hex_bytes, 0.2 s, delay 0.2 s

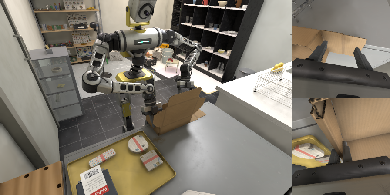R 65 604 597, 23 87 -43, 88 0 47, 9. L 289 589 839, 4 85 -52, 96 12 27, 73. Base. Camera 1451, 1 57 82, 100 -2 0

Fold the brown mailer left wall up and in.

800800800800800800F6394988F8B582667D76355F800800800
